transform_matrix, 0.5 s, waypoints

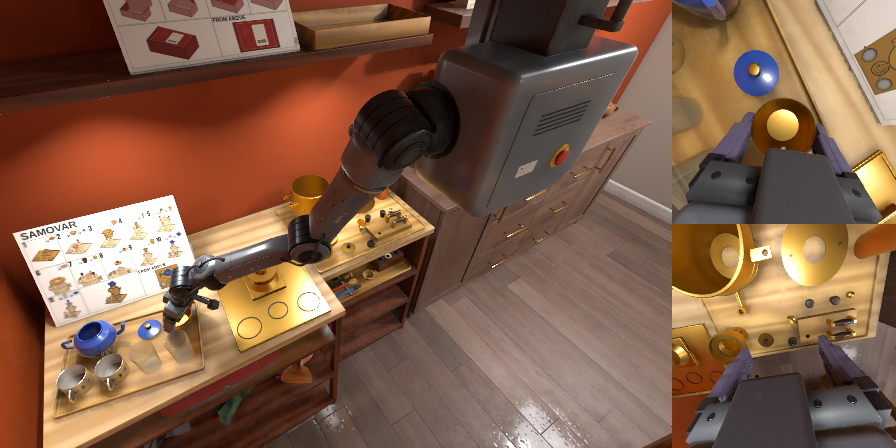R 464 1 1012, 0 0 -100, 0 -100 0, 94. L 371 691 814, 27 27 -93, 71 -71 0, 81. Base. Camera -360 598 1732, 63 -39 -67, -51 -86 3
right matrix: 1.000 0.000 0.000 0.464 0.000 -1.000 0.000 0.001 0.000 0.000 -1.000 1.012; gripper: 0.094
left matrix: 0.655 0.707 0.268 0.371 0.654 -0.708 0.268 0.691 0.379 0.000 -0.925 0.814; gripper: 0.081
base: 0.000 0.000 0.000

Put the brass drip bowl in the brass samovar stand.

left matrix: 0.655 0.707 0.268 0.371 0.654 -0.707 0.267 0.691 0.378 0.000 -0.926 0.815; gripper: 0.073
